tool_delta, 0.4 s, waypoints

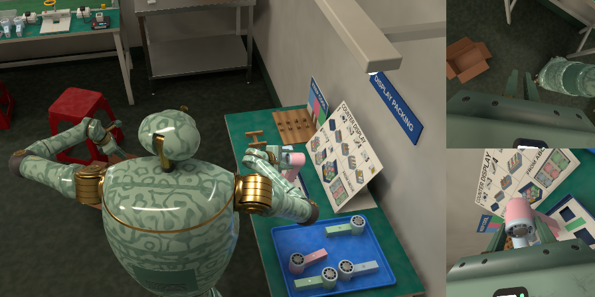R 246 1282 1202, 76 48 44, -3 70 -72, 56. L -451 1276 1238, 39 90 18, 42 1 -91, 14. Base. Camera 1489, -2 71 70, 100 2 0

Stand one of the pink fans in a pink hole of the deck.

R471487508516516492490 L500500500 B500500500
